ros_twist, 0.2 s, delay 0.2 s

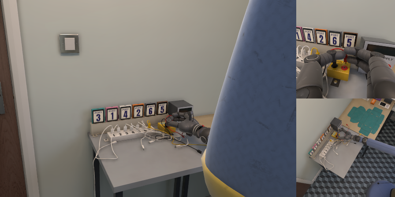R 850 -632 85, 99 -16 -1, -16 -99 3, 0, tips 0 -12 159, 15 4 158, -15 14 162. Base. Camera 47 349 602, 67 -67 -31, -69 -72 4

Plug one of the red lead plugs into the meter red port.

twist: {linear: {x: 0.004, y: 0.000, z: 0.002}, angular: {x: 0.07, y: 0.15, z: 0.00}}
gripper: {position: 0.000}
thumb: {thumb_x: 0.000, thumb_y: 0.000, thumb_z: 0.000}
index: {index_x: 0.000, index_y: 0.000, index_z: 0.000}
middle: {middle_x: 0.000, middle_y: 0.000, middle_z: 0.000}
cmd_vel: {linear: {x: 0.000, y: 0.000}, angular: {z: 0.00}}
